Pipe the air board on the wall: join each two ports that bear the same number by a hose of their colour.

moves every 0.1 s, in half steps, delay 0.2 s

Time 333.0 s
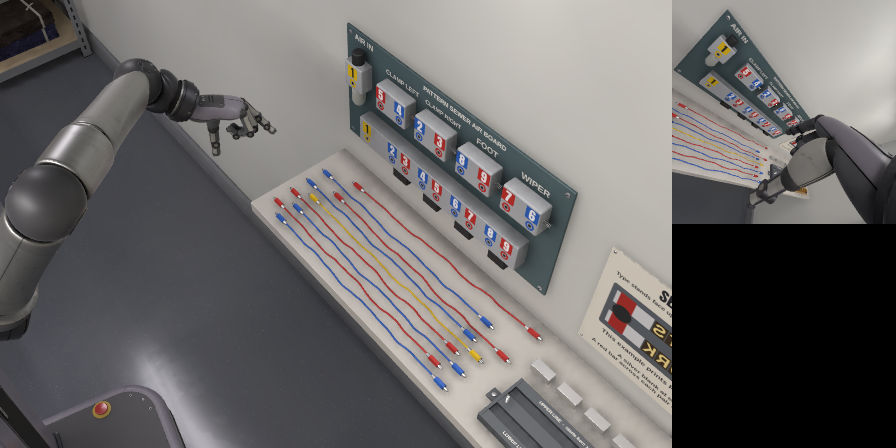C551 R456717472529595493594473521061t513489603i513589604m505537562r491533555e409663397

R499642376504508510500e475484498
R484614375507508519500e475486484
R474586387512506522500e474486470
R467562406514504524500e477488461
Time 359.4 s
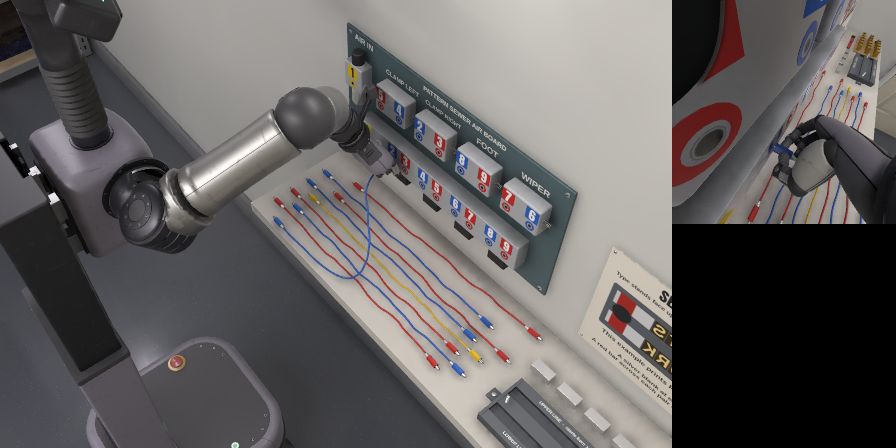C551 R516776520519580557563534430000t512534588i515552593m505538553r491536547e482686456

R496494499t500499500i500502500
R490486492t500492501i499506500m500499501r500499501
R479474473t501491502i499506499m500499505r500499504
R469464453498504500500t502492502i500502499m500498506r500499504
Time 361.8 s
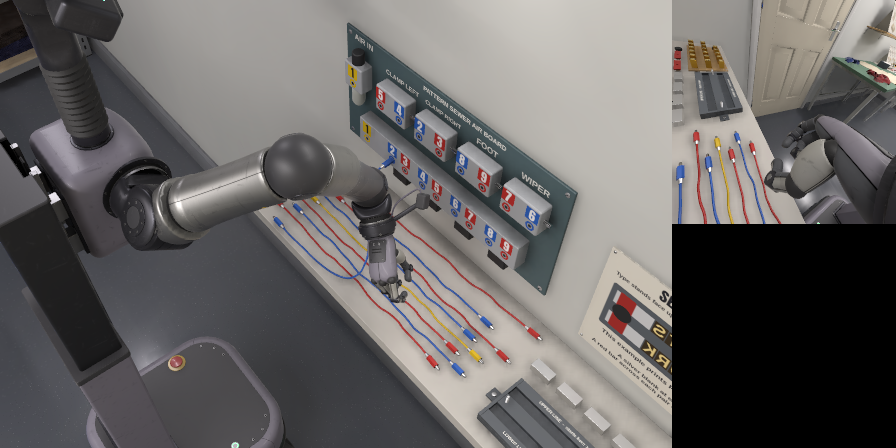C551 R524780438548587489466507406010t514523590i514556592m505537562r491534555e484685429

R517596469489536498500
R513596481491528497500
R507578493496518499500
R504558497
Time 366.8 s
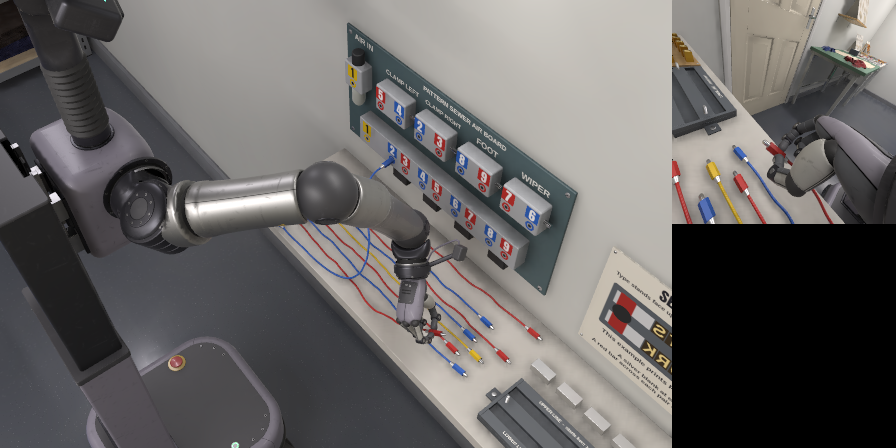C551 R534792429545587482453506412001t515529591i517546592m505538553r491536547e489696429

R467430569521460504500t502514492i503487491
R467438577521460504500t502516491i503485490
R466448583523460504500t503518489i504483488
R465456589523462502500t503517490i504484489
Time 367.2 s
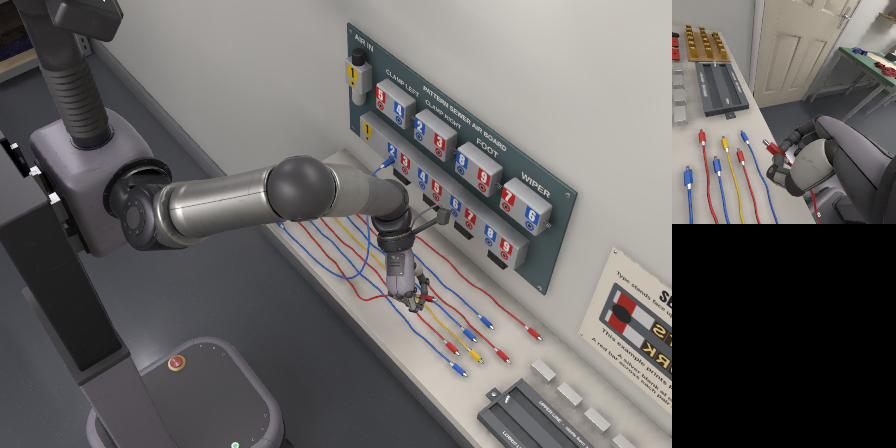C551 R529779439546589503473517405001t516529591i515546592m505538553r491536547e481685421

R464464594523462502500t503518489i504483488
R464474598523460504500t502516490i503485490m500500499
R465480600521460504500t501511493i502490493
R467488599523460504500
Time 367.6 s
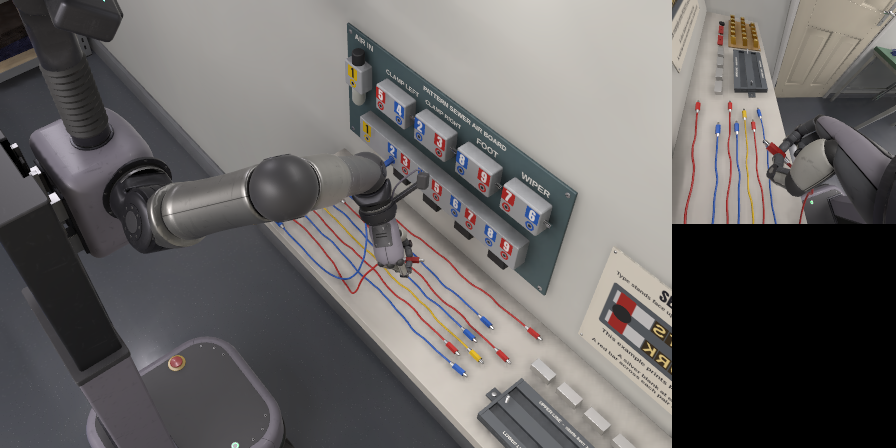C551 R523771455541588525495530405000t515529591i515546592m505538553r491536547e477680417

R469496599523460502500i502489493
R473504598523462502500t502511494
R475510598521462502500
R479516597521462504500
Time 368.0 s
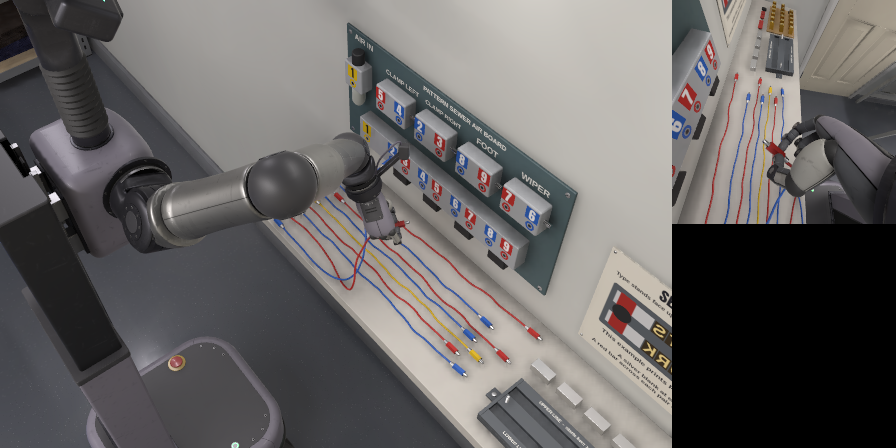C551 R518768472531584545517542411001t515529590i517546592m505538552r491536547e477680418

R482522597521462504500t502514493i503487492
R488532593519466503500t502516491i503485490
R493538589516472501500t503518489i504484488
R497538576512482500500t503520487i505482486
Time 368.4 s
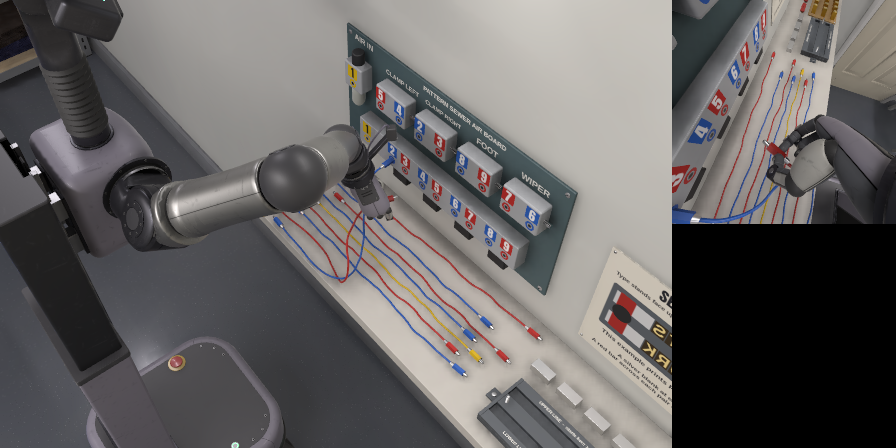C551 R513771491515577562536554424001t515529590i515546592m505538552r491536547e481683425

R500532557506490501500t503522485i505480483
R502520534i505479482
Rt502519488i504482486
R499502506t502514492i503486491m500501499r500501499
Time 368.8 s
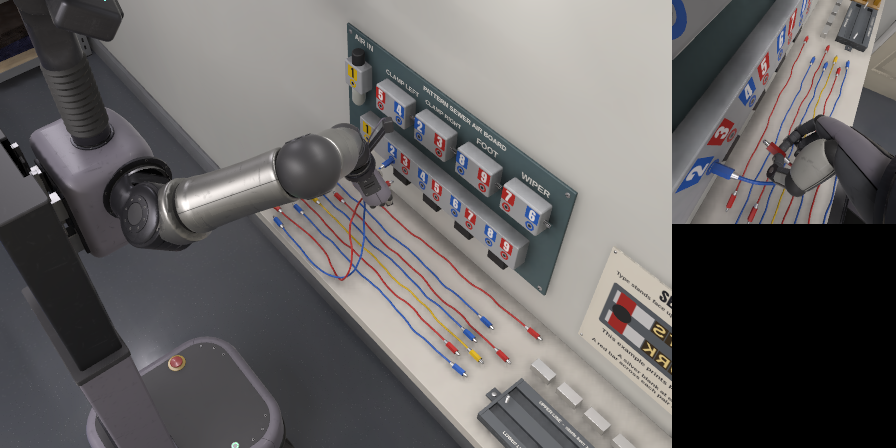C551 R513777503508573568544558431000t516529590i515546592m505538552r491536547e485686433

Rt501511494i502489493
Rr500500499
Rm500500501r500499500
hold
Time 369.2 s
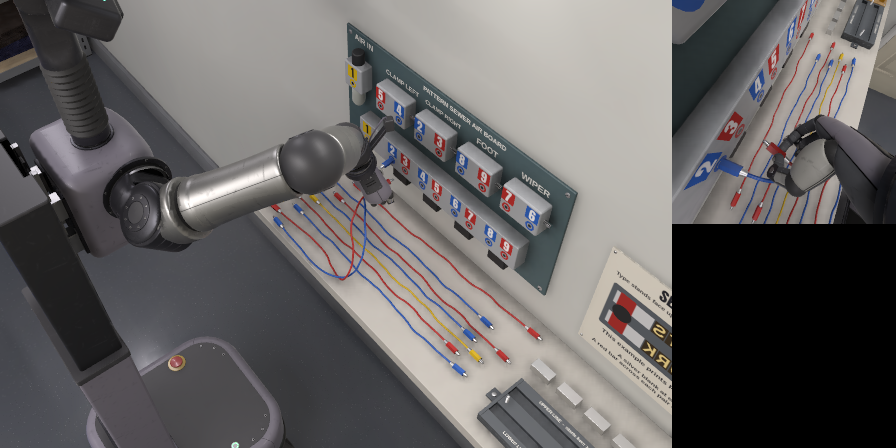C551 R513778505508573568544558432001t515529590i516546593m505538551r491537546e485687435

hold
hold
hold
hold
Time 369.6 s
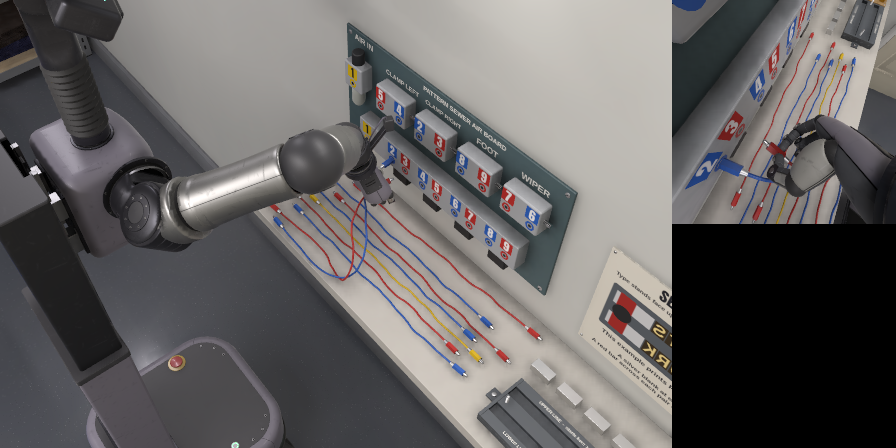C551 R513778505508573568544558432001t515529590i516546593m505539552r491536546e485687435

hold
hold
hold
hold
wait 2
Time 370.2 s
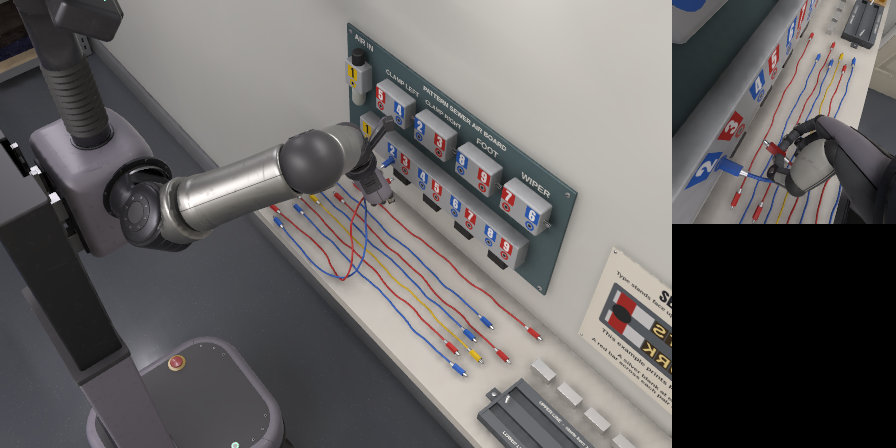C551 R513778505508573568544558432001t515529590i516546593m505539552r491536546e485687435

hold
R507496505502492500500
R518496511502486500500
R530494519502480500500
R532494523500478498500
R528494521493484495500
R519496517486490488500
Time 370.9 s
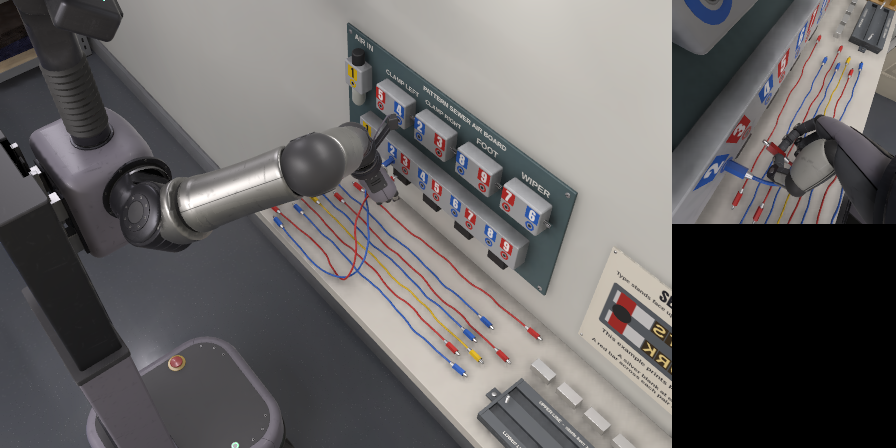C551 R516778507504573569548559435001t515529590i516546593m505539552r491536546e486688434

R510496512476496480500
R504496511469500475500
R504494510466502469500t503513493i502486490m500499500
R504494510466502469500t503515491i502484488
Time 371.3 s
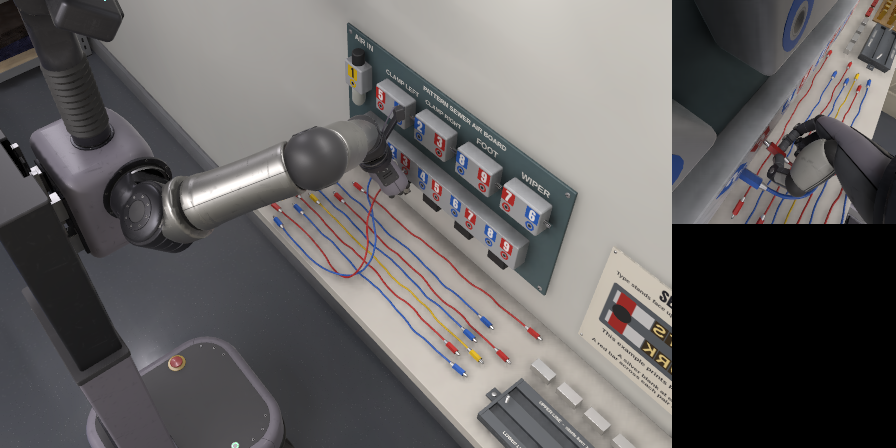C551 R520777509502577564556552435001t515529590i516547593m505539552r491536546e486688439

R504494510473502472500t504517490i504482486
R506494509480500477500t504519488i504481484
R506494509489500486500t505521487i505479482
Rt505522486i506478481
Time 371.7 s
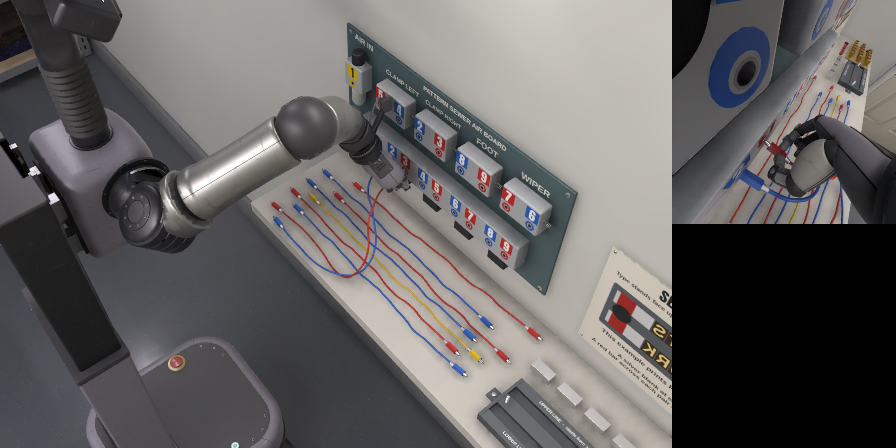C551 R520777509516586548562529427000t514529590i516547593m505538552r491536546e483685452

hold
R503494508500500498500
hold
hold
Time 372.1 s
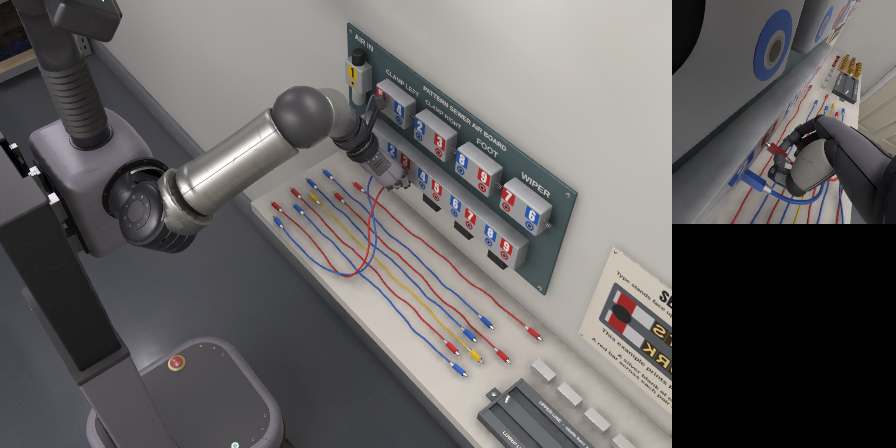C551 R521777509521588543563522426000t514530590i515547593m505538552r491536546e482684455

R506494509508502501500t505526480i507475474
R506492513519502503500t506527479i508474473
R508490513530502509500t506527478i508474472
R510488512535502516500
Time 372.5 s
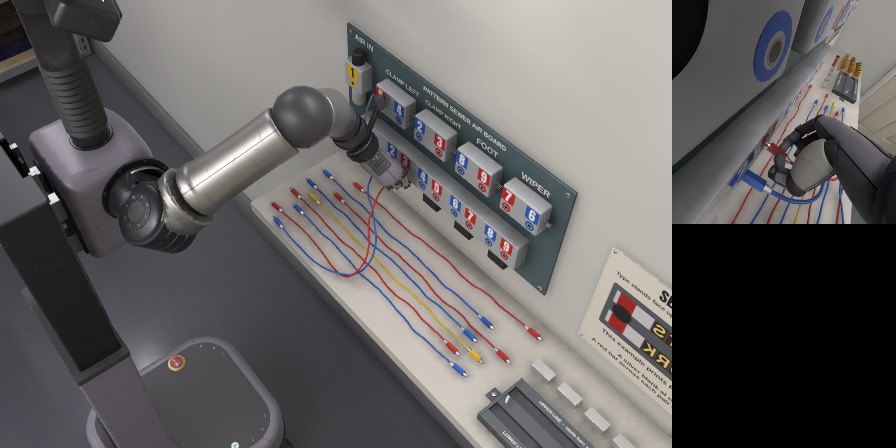C551 R521777509521587545563523426000t514530590i515547593m505538552r491536546e482684455

R510488512538502520500
R510486512539502524500
R510486512536502520500
R510486512529500517500
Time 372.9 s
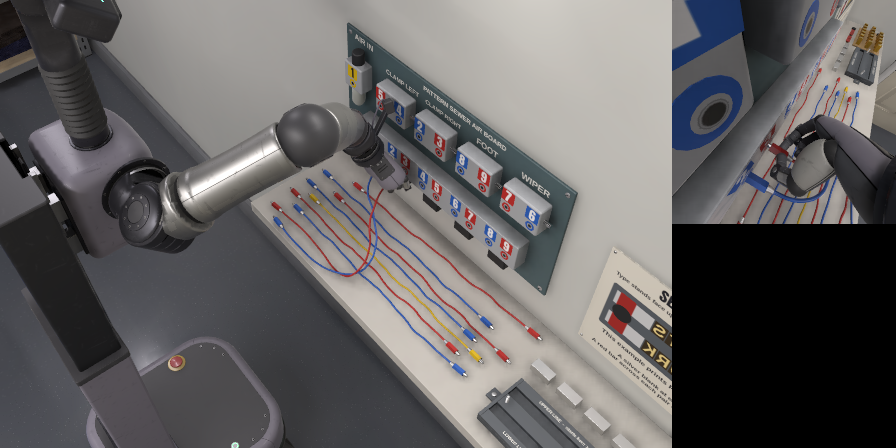C551 R521777510514579560558542431000t513532590i515549593m505538552r491536546e484685447

R511486514513500504500
R507490515497500492500t505523480i508470471
R505488517484502480500
R505488519477502474500
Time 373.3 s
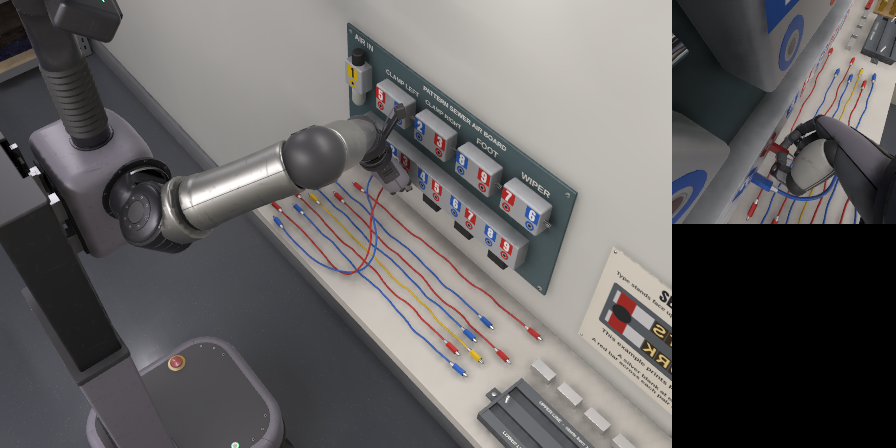C551 R521776511508571570554556437000t514533589i515551594m505538552r491536546e486688439

R505490519470500469500
R505490519468500469500
R505492519471498473500
R505492517477498476500
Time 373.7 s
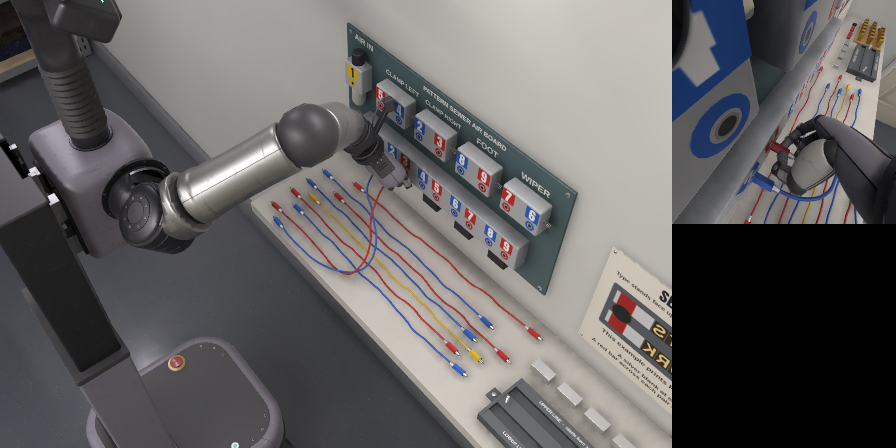C551 R521776512518579558559538429000t514535588i514552594m505538552r491536546e484685447

hold
R507492517494498489500
hold
hold
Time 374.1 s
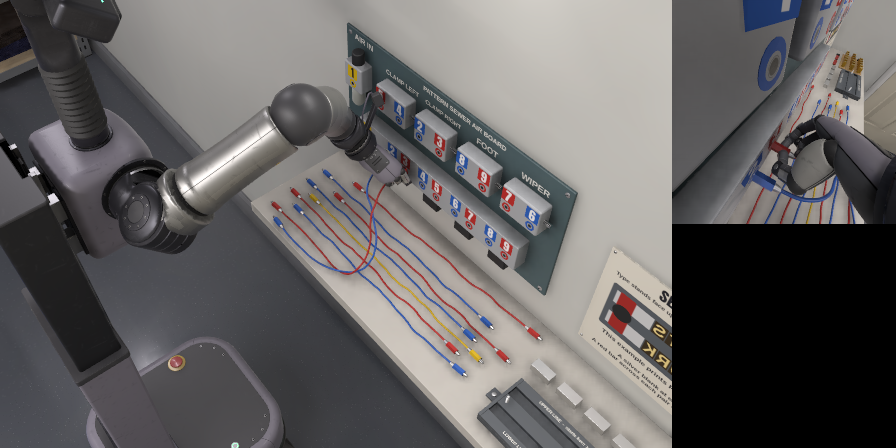C551 R521776512528583548562522425000t514535588i514553594m505538552r491536546e481684457

hold
R504494510
R501496504t505517488i507472480
R498498500t501506496i502489495
R498498500t500499500i500501500
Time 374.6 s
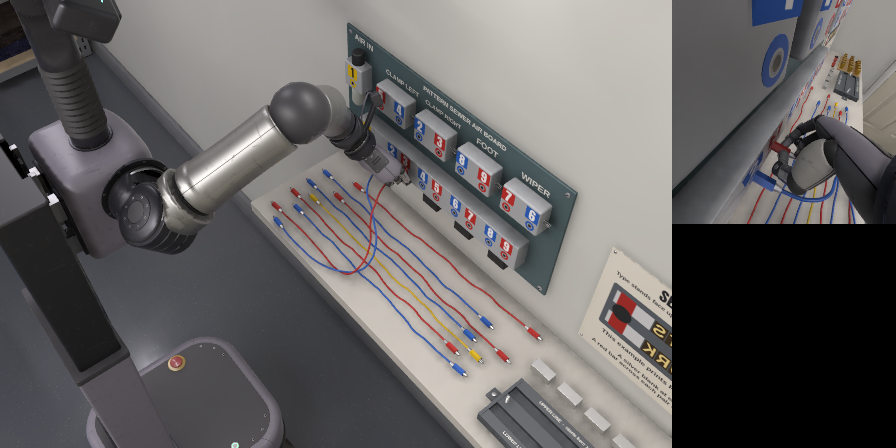C551 R522776512529583547563521425000t513535588i514553594m505538552r491536546e481684458

Rt500498500i500503500
R496496503t500500499i500501500
R494494499t500499500i500501500
R490488492t499492501i499505499m500500502r500499501
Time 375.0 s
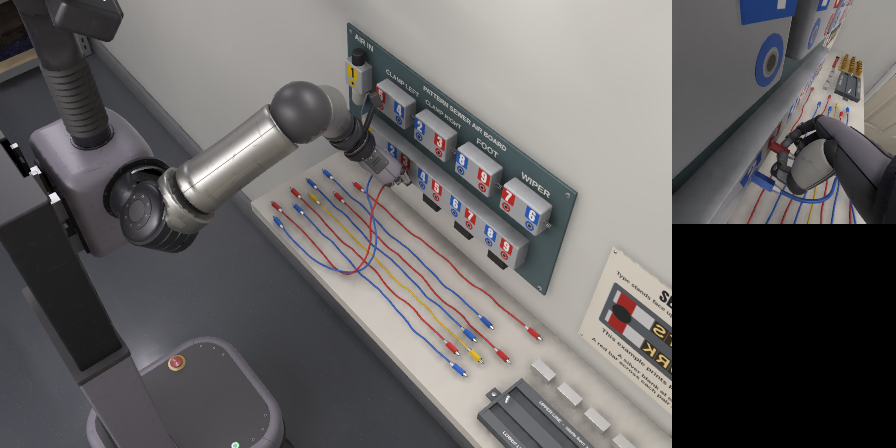C551 R522776512529583548563521425000t514534588i514554594m505538552r491536546e481684457

R480476477t500491502i500504498m500499505r500499504
R468464457498504500500i500502498m500498506r500500505
R464458431498512500500i501497498m500499506r500500506
R468458408496522501500t501498501m500500505r500499505
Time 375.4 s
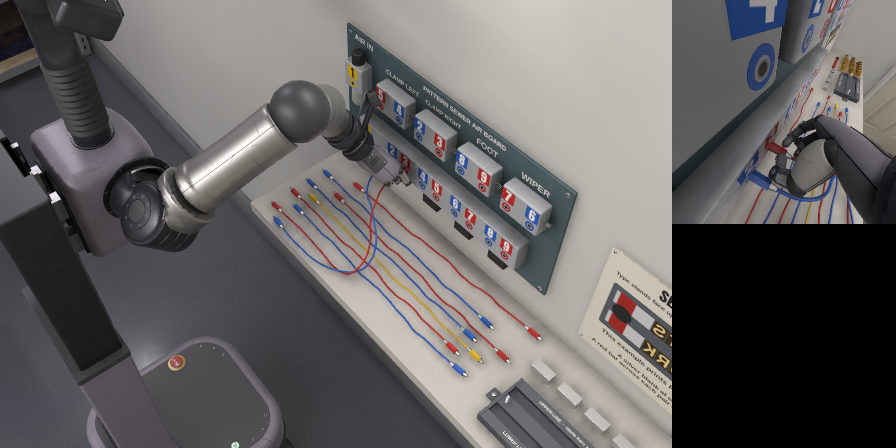C551 R520774510529583548564521426007t513528589i514559593m505537554r491535547e480682455

R481464392494532499500
R498474383492540499500m500501502r500499502
R511484378492544499500
R521490377492546499500m500500501r500500501
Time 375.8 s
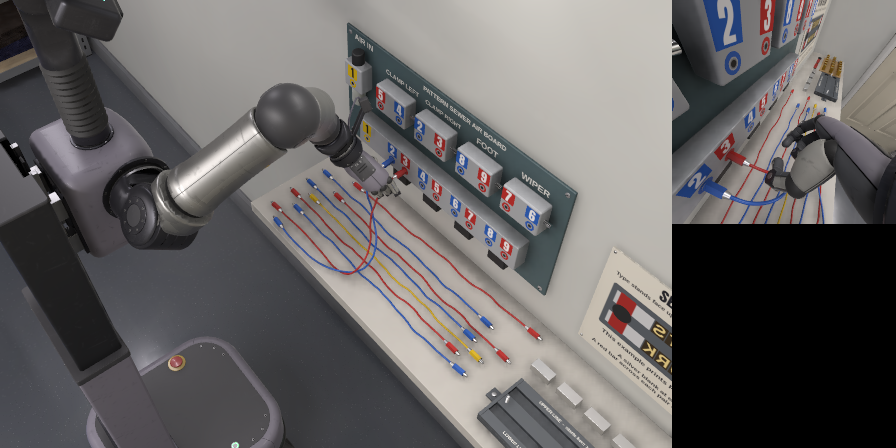C551 R515768496533584543555520419009t514524590i515556591m505536561r491534554e477675445

R527498379490546500500
R530504381490546500500
R533510387490544500500
R535516388491544497500
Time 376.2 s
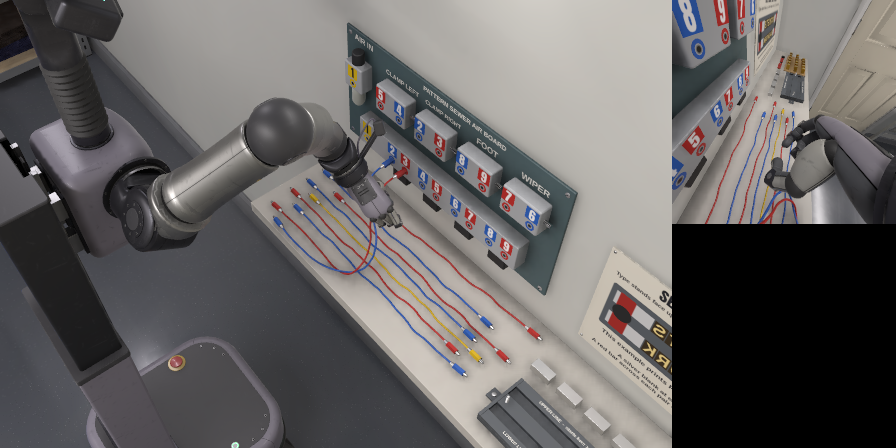C551 R519766475543585529533516407009t514524590i515556591m505537562r491534555e475673435

R537522390491544497500
R540530391491544497500
R540540395492544499500
R543550397490546500500
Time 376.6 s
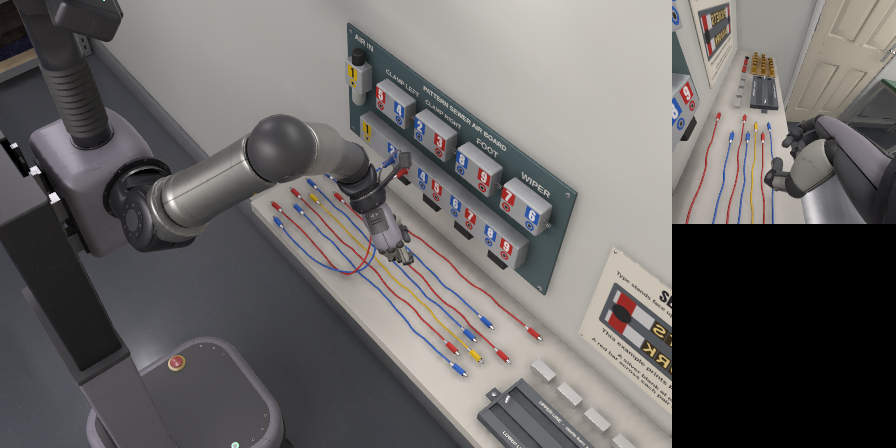C551 R525768455549586513507511401009t514524590i515556591m505536562r491534555e476675429

R542564403490546500500
R542574413489546498500
R536586429491544497500
R531596446491542497500
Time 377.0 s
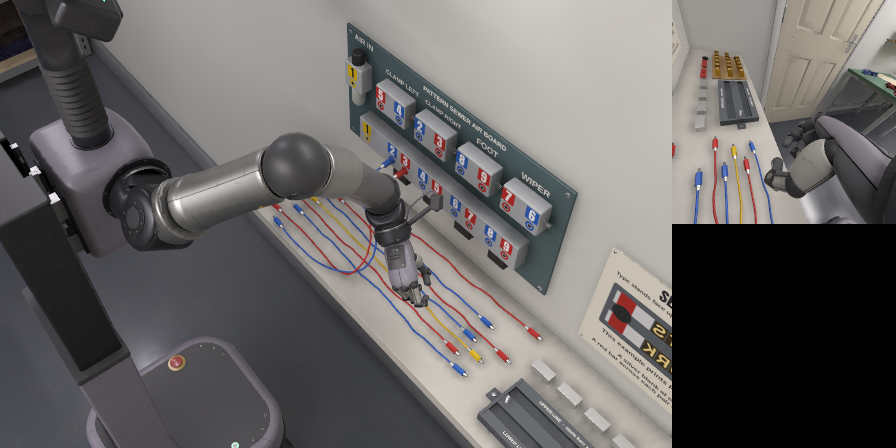C551 R533778434550586493477505403009t514524590i515556591m505536562r491534555e484685428

R524602463494536499500
R519600478496528499500
R511582492498518498500
R504560497
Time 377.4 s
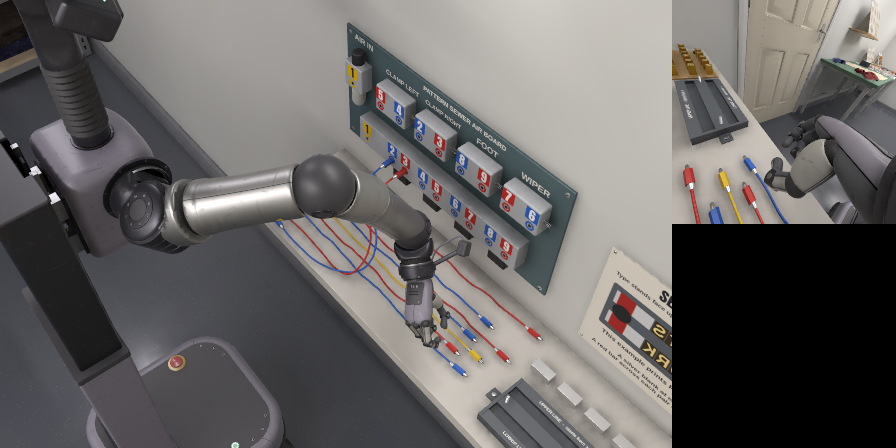C551 R538793425547585478457501410009t514524590i515556591m505536562r491534555e490698432

R500532502
R498514500500500500500
hold
R498498500
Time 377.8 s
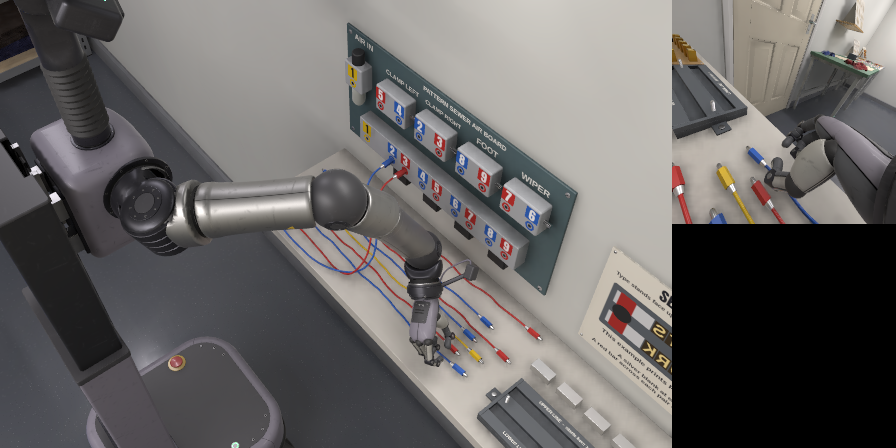C551 R540805424546585473450500414009t514524590i515556591m505536562r491534555e493709436

hold
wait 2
R511508492
R524518486
R531528480
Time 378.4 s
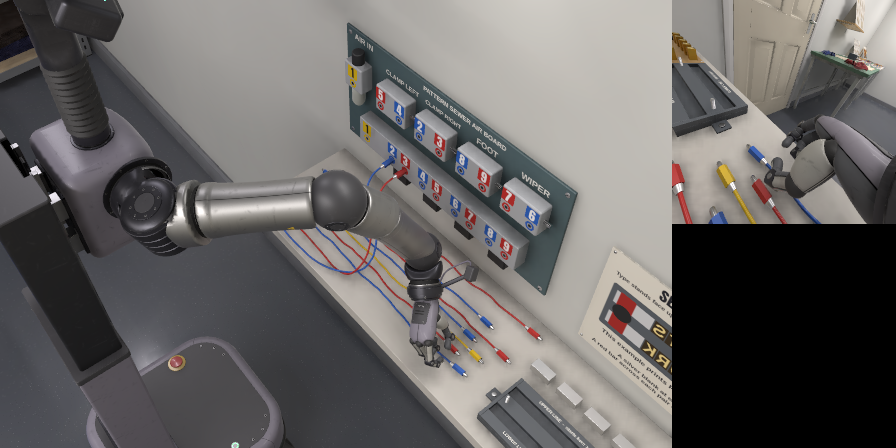C551 R540805424546585473450500414009t514524590i515556591m505536562r491534555e493709436

R527532483
R518530489
R507526495
hold
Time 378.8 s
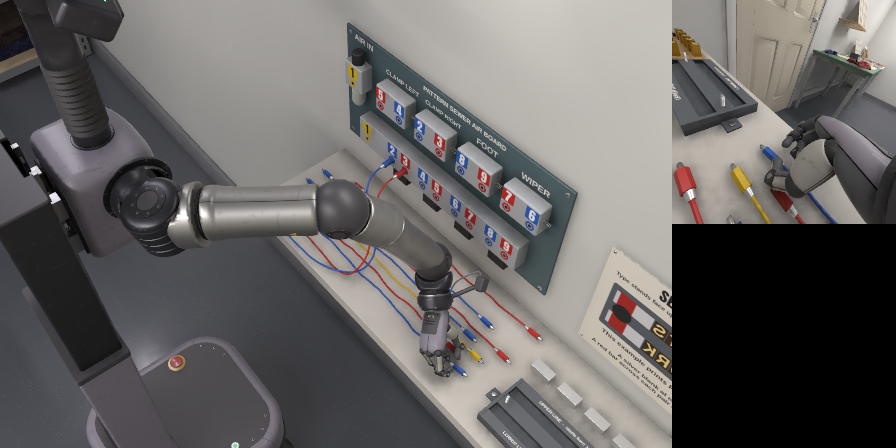C551 R545810421546585473450500414009t514524590i515556591m505536562r491534555e494715437

hold
R498500502
R498500500t500503500i500496500
Rt500504500i500495500
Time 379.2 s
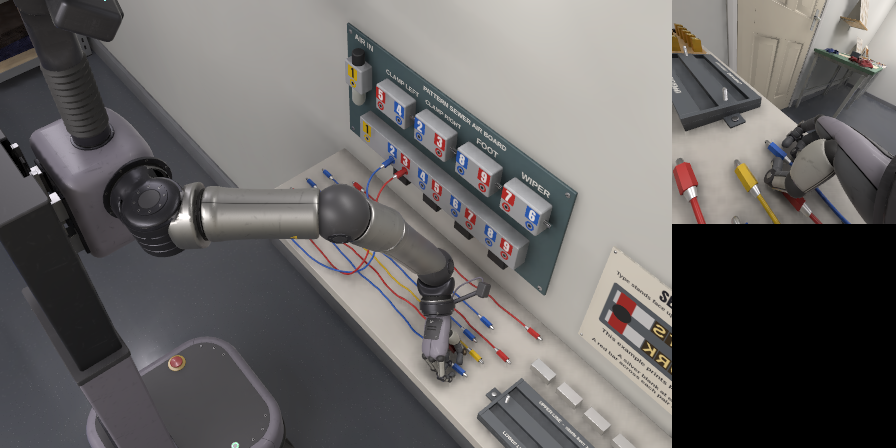C551 R546813420546585473450500414009t515524590i515556591m505536562r491534555e494719438

hold
Ri501495500
Ri501495500
Rt499497500i500499500
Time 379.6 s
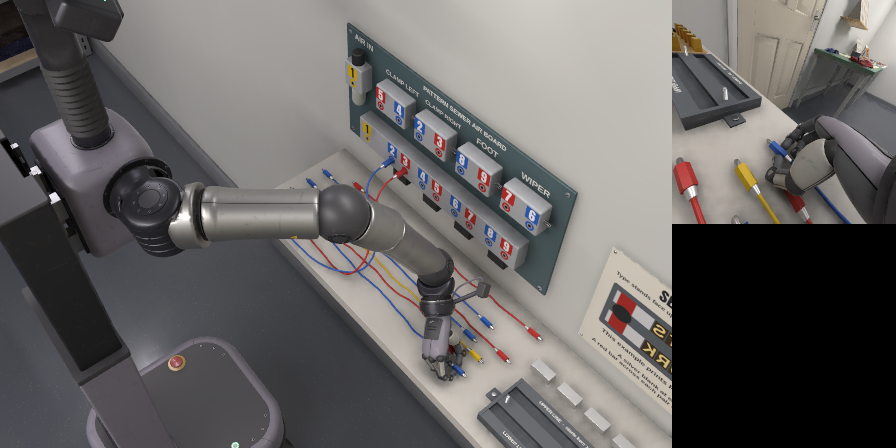C551 R546813420546585473450500414004t515527590i515551592m505536562r491534555e494719438

Rt500506496i501493495m500500499r500500499
Rt502516491i503486490m500500497r500500497
Rt503522487i504482487
Rt502517491i503485490m500500497
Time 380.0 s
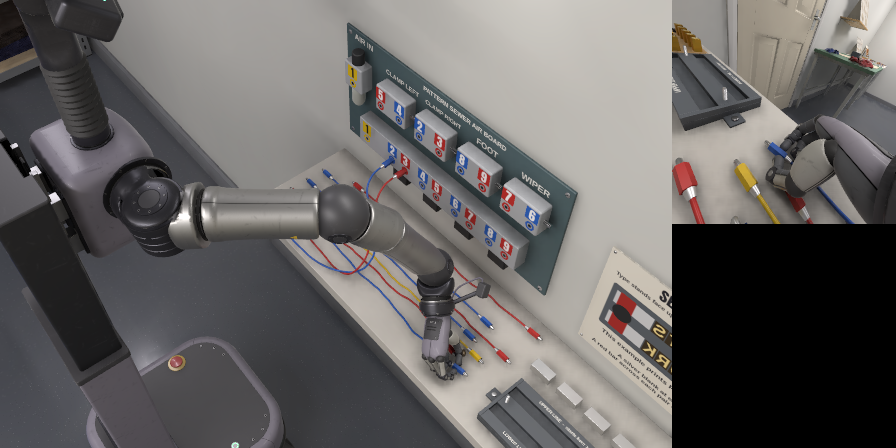C551 R546813420546585473450500414002t515528589i516548590m505536562r491534555e494719438

R498496500t501513494i502488494m500500497r500500498
R498486500t501508496i502491496r500500498
R498472500m500500497r500500498
R500460500r500500498
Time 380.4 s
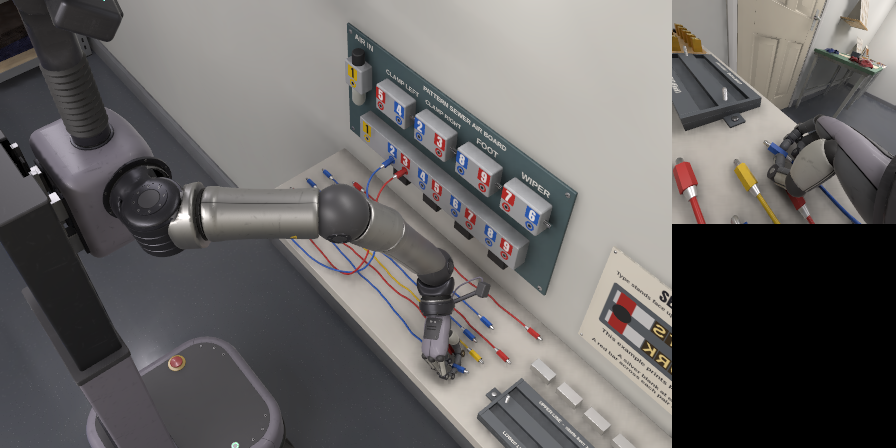C551 R546813420546585473450500414000t515529590i517548591m506537558r491534552e494719438

R498456502m500500497r500501498
R498466500t502509495r500501498
R498480500
Rm500501499r500501498
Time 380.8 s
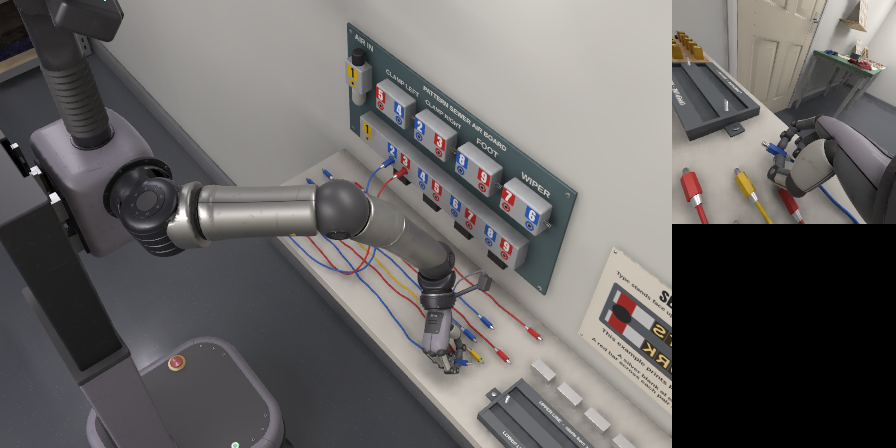C551 R546807420546585474450500414000t514529590i519547591m506537555r491535549e494714436

hold
hold
R497484505500498500500
R495468507502494500500
R490438514506486501500
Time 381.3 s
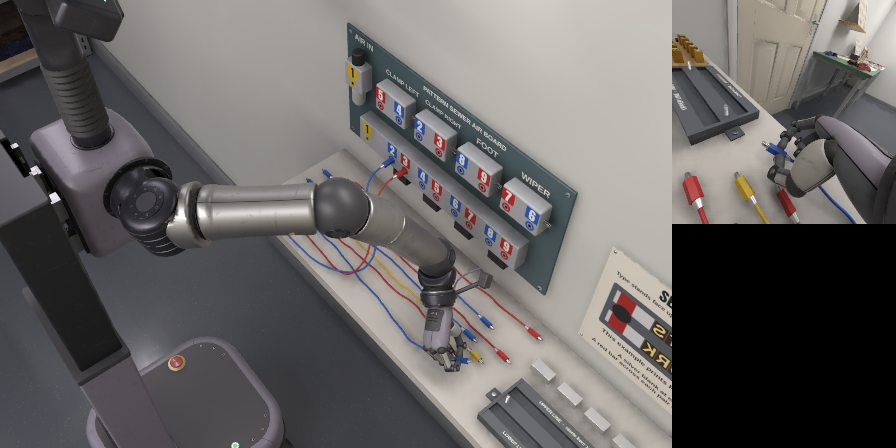C551 R546806420546585473450500414001t514529590i519547591m506537553r491536547e493712435

R483414521508478501500
R476398535511470502500
R470394546513464502500t503509495i498491494m500500499e458398459
R466402561514462502500t503511495i498490494
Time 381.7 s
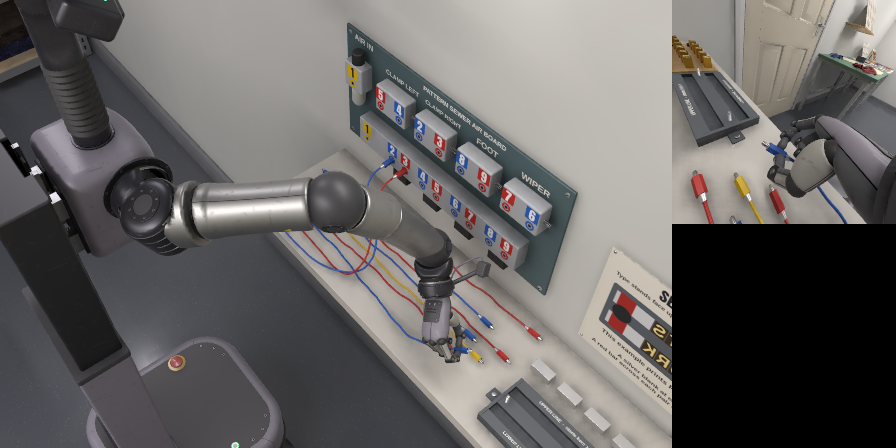C551 R545797422547586479456502410001t514529590i519547591m506537553r491536547e492704432

R462412572514462502500t503513493i499488492
R458426583513462502500t504515492i501487491
R455436589513462502500t503513493i499488492
R454450595513462502500t503515491i501487491
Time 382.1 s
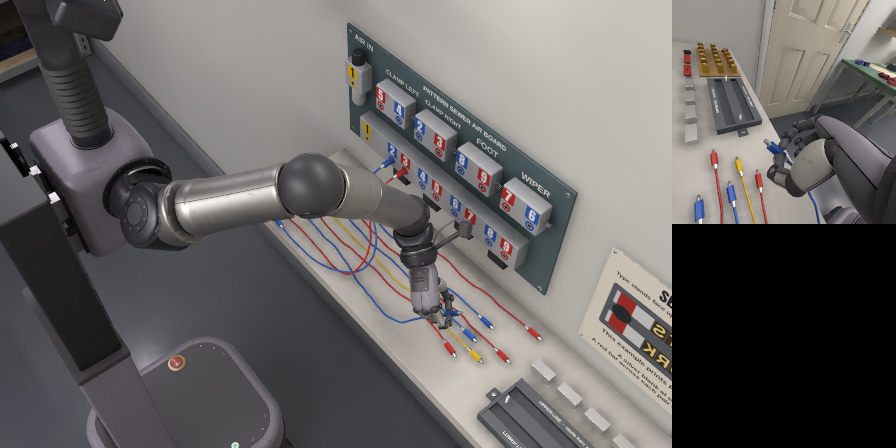C551 R539779434549587499479511403001t515529590i518547591m506537552r491536547e482685424

R455460601514462502500t503517490i503485490
R454472608514462502500
R456482609514462502500
R457494613514462502500t502513492i502489493r500501499
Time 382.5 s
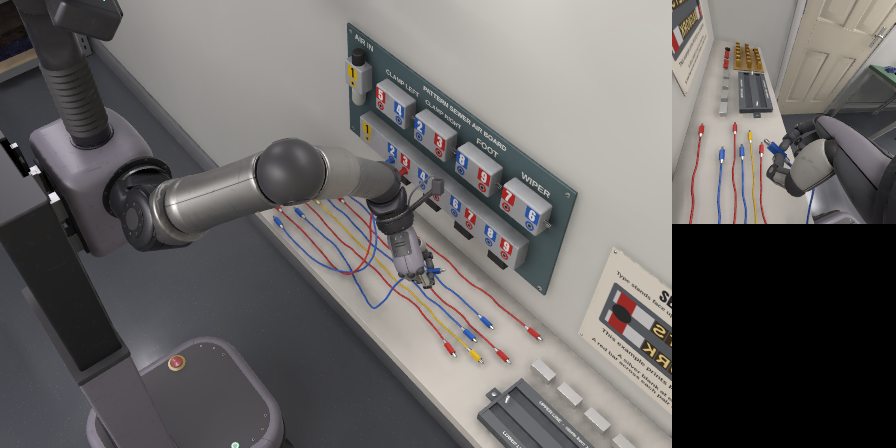C551 R532771448547587514498517401001t516529590i516547591m506537552r491536547e479679424

R462504616514460502500t502510495i501493496
R466516620514460502500
R472526619514460502500
R481536611513466502500
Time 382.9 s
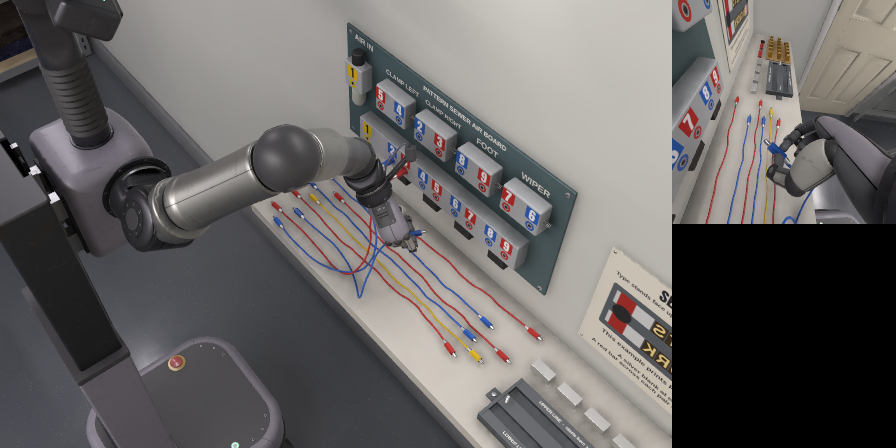C551 R525770471540585533523526406001t516529590i516547591m506537552r491537546e479677430

R489542599511474502500t502512493i502490494r500499501
R495538576506484501500t502514491i503488492
R499530553504492501500t502516490i503486491
R499516529
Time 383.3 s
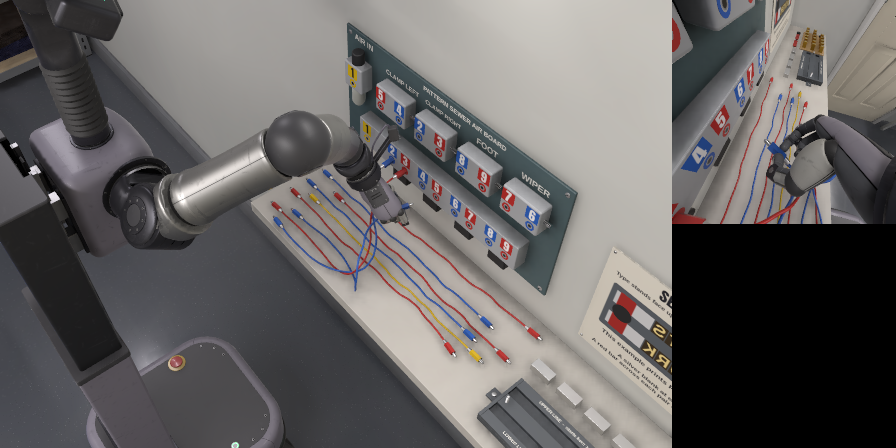C551 R522775488533583545539532413001t516529590i516547591m506537552r491537546e481680438

Rt502511494i502491495m500501499r500501499
Rt502509495i502492496m500501500
Ri501492495
Rt501509495
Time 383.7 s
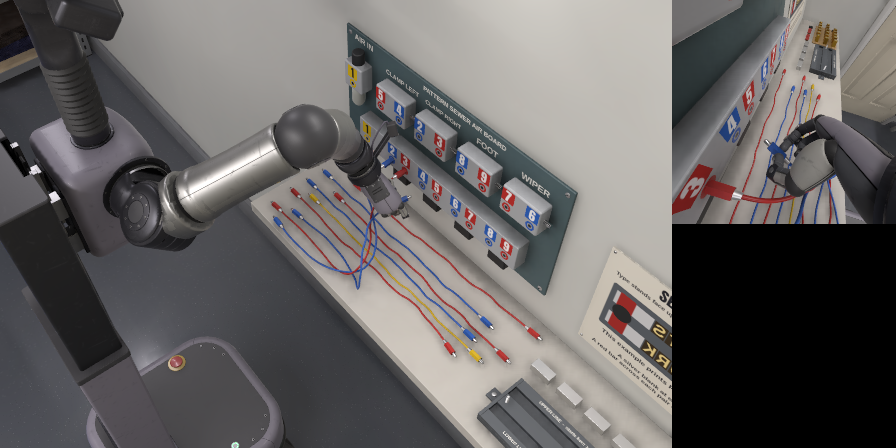C551 R522779495531583547541533415001t516529590i516547591m506538552r491536547e483683444

hold
hold
hold
hold
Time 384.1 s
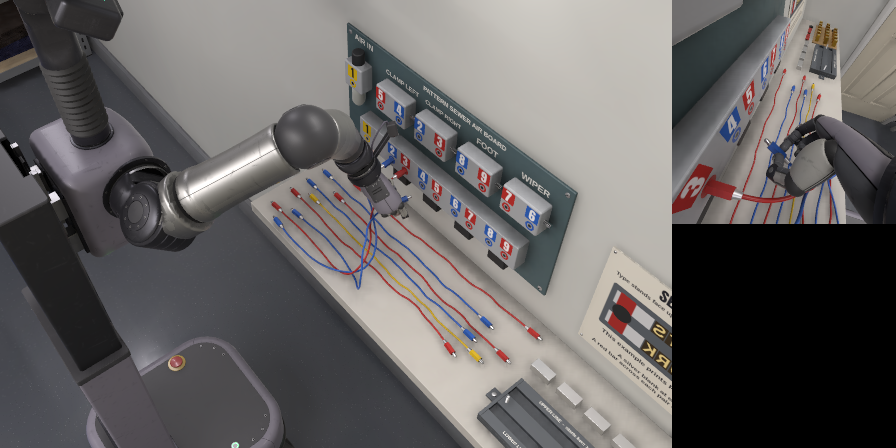C551 R522779495531582548541534415001t516529590i515547591m506538552r491537546e483683444

hold
hold
hold
hold
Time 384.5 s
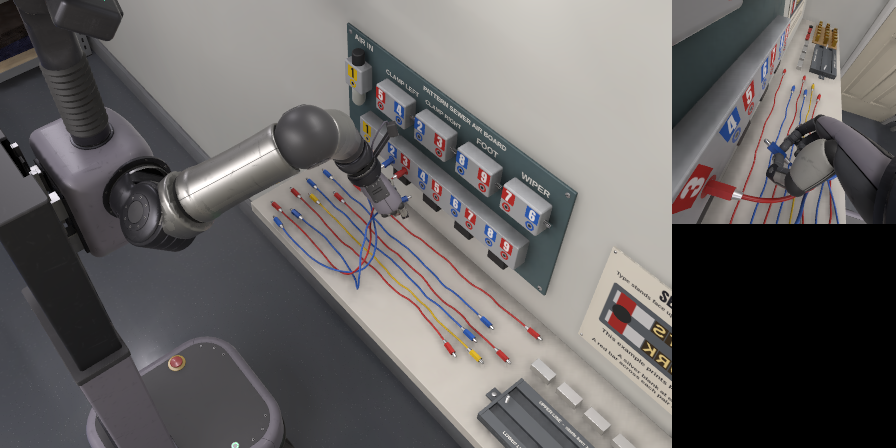C551 R522779494531582548541534415001t516529590i515547591m506538552r491537546e483683444

hold
hold
hold
R507498507498486502500
